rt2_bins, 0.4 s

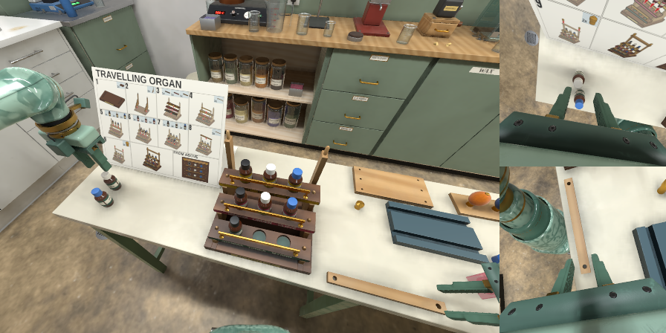R 219 -390 57, 12 46 -88, 97 -24 0, 33. L 519 410 116, 0 0 -100, -23 -97 0, 42. Base. Head 0 50. Camera 172 0 520, 64 0 -77, 0 -100 0

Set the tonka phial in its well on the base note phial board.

0 128 128 128 128 128 128 178 131 136 122 128 128 128 157 128 128 128 128 128
